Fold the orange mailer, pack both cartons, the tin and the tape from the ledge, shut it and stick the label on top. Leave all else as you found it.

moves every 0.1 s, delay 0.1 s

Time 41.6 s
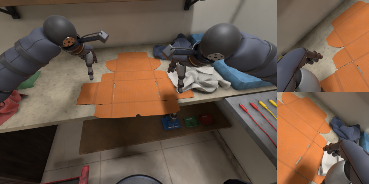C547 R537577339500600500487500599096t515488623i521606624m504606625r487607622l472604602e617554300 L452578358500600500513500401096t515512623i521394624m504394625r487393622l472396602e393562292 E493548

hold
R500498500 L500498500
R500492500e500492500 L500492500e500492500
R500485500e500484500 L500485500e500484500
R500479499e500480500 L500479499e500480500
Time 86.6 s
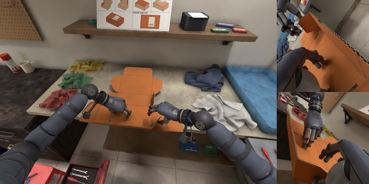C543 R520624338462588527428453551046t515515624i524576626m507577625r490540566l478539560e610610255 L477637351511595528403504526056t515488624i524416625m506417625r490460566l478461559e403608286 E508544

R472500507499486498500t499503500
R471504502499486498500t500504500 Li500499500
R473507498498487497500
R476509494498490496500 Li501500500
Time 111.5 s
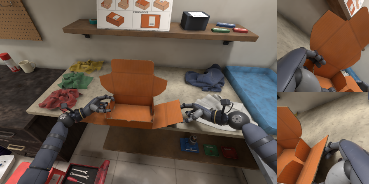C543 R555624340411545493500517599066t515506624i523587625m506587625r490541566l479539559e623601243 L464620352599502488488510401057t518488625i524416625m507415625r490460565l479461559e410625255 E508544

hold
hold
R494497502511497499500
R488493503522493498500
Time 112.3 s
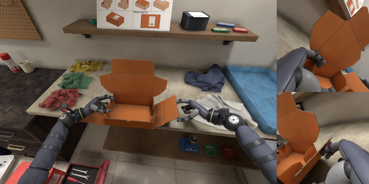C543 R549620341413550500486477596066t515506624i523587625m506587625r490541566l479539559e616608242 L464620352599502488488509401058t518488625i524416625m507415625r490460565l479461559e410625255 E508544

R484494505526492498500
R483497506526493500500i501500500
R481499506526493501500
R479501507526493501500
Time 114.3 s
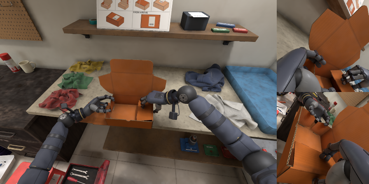C543 R515624349486597518409480537054t515513625i523582625m506582625r490541565l479539559e597603279 L464620353599502488488510401058t518488625i524416625m507415625r490460565l479461559e410625255 E508544

Rt500496500i501503500
Rt500499500i500501500
Rt500501500i500499500
hold
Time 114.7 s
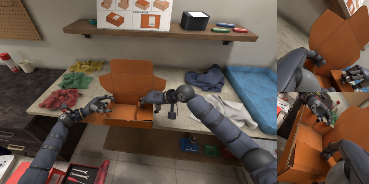C543 R515624349486597518409480537061t515509625i524585625m507584625r490541566l479539559e597603279 L464620353599502488488510401058t518488625i524416625m507415625r490460565l479461559e409625255 E508544

R500502501500499498500t500502500m499499500
R498504501500496492500t500507500i500497500m499496500r500500499l500500499
R496506502500493487500t501513499i499493500m499493499r500500497l501500497
R495507502499491485500t500499500i500499500m500499500r500499500l501500500
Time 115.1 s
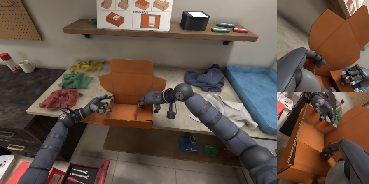C543 R515625350493598518406487533054t515514625i524582625m506583625r490541565l479539559e596602281 L464620353599502488488510401057t518488625i524416625m507415625r490460565l479461559e409625255 E508544

R496507501500491486500t499500500i500499500m501500500l500500501
R498507500502492487500t500507499i500498500m501499500r500500501l500500501
R500507500503492488500m500497500r500501498l500501499
R501508500504492489500i500496500m500497500l500501498
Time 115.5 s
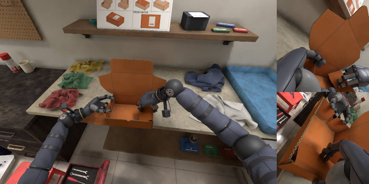C543 R515627350511597520402507520050t515515624i523580625m507580625r490540565l479539559e592597288 L464620353599502488488510401057t518488625i524416625m508415625r490460565l479461559e410625255 E508544

R500507500504492491500t500506500i500495500m500497500
R501506499504493495500t500507500i500495500m500496500
R502505499504494498500t500509499i500495499m500496499r499500499
R503505500504495499500t500510498i500495499m500495499l500500499
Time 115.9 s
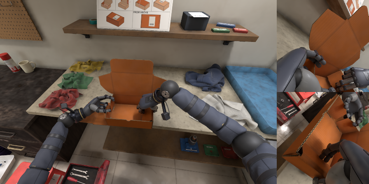C543 R516630350519594528402517510041t515520624i523576625m506576625r490541563l479540557e591596290 L464620353599502488488510401057t518488625i524416625m508415625r490460565l479461559e410625255 E508544

R503505500504495499500t500511498i500494499m500495499r500500499
R503504500503497500500t500511499i500493500r500500499
R502503500501498501500t500510499i500493500m500497500
R502502500500499502500t500511498i500492499m500496500r500501499l501500499
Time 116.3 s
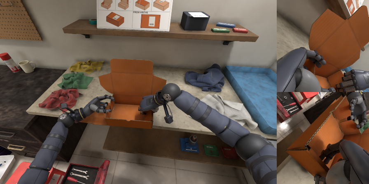C543 R517631350518592534402517505030t515526624i523572625m506570624r490541562l478540556e593596288 L464620353599502488488510401057t518488625i524416625m508415625r490460565l479461559e410625255 E508544

R502502500500499502500t501513497i500491498m500494499
R503501500500499502500t501513497i500490498m500494499
R503501500t502514497m500495499r500500499
R502500500500499499500t502514496i499490498m500496499l500500499
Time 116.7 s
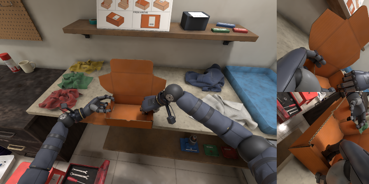C543 R518632350515593534401515504021t514531623i524568625m506565623r490541561l479540555e594597287 L464620353599502488488510401057t518488625i524416625m508415625r490460565l479461559e410625255 E508544

R502499501499501497500t502515495i499489497m499494498r500500499
R502498504496508497500t502516495i499487497m499492498
R503496505495513497500t502517495
R502496504497509498500t503519494i498487496m500491497r500501499
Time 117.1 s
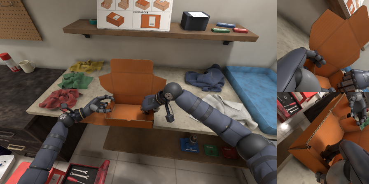C543 R519631350521593529402518511019t514532623i524566625m506564623r490541560l479540555e594596288 L464620352599502488488510401058t518488625i524416625m508415625r490460565l479461559e410625255 E508544

R501497501t504521493i498488496m500490496l500501499
R501498501t504522492i498488496m500489496
Rt505522492i498488497m499489496r500500499
Rt505523491i498488497m499489496
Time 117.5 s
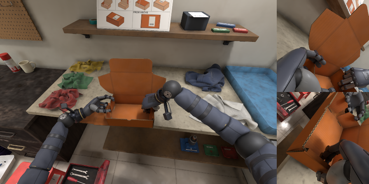C543 R520630351523594527403520515013t514534623i523562624m506562623r490542559l478541554e592595289 L464620352599502488488510401058t518489625i524416625m508415625r490460565l479461559e410625255 E508544

Rt505525490m499489495
Rt505526489i499488496m500489496l500500499
R499499500t505527489i499488496m500489496r500500499
R498497500t505529488i498489496m499489496
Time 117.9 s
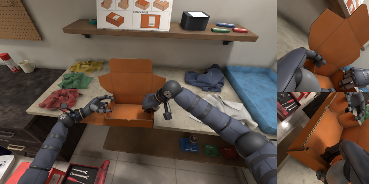C543 R520630351524593527403520515006t515536623i523557624m506557622r490542558l478541553e592595289 L464620352599502488488510401058t518489625i524416625m508415625r490460565l479461559e410625255 E508544

R498497500t504529487i498489496m499489495
Rt504530485i498488495m499488494
Rt505531485m499487494
Rt505532484i498487495m499487493r499500499l500500499
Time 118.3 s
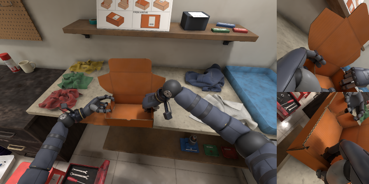C543 R520629351524593527403520515004t515537623i523556624m505556623r490542558l478541553e592595289 L464620352599502488488510401058t518489625i524416625m508415625r490460565l479461559e410625255 E508544

Rt505533483m500486493
Rt506534482i497487494m501486492
Rt505533483
R499501500499500500500t502517493i499494497m498492496
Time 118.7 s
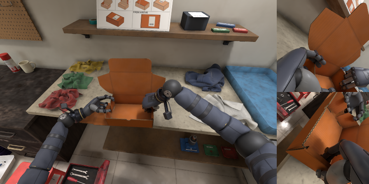C543 R520629351523593527403520515004t516537623i523556624m509556623r490542557l478541552e592595289 L464620352599502488488510401058t518489625i524416625m508415625r490460565l479461559e410625255 E508544

R499503500498500500500t499500500i501500500m496500500
R500501501494499504500t499499500i501501500m496501500
R501496502488498510500i500504501m499504502r500499503l500499502
R501494503489498510500t501507499i500502501m500502502r501498509l501498507
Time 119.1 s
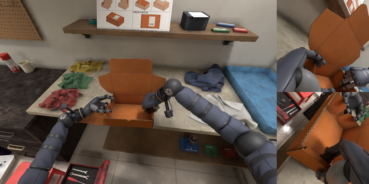C543 R520629350519596520402516513008t514534624i524557624m506557623r490542557l478541552e592595289 L464620352599502488488510401058t518489625i524416625m508415625r490460565l479461559e410625255 E508544

R501496502495499505500t501510498i499499500m501499500r500499505l501499505
R500500501t501511497i499497499m500497499r500501499l501501500
R499503500t501512497i499497499m500497499r500500497l501501498
R499505500t501513496i500497499m500497499r500500497l501501498
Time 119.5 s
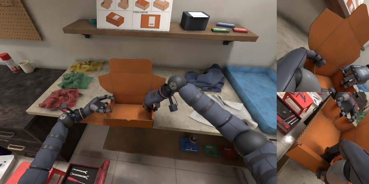C543 R520628351512598513401510511007t515536624i523558624m506558624r490541561l479540556e592594290 L464620352599502488488510401058t518489625i524416625m508415625r490460565l479461559e409625255 E508544

R499505501t502513496i500497499m500496499r500501497l500501498
R499505501t502514495i499496499m500496498r500501497
R498505500r500501497l500500498
R498506500t501514495l500501498
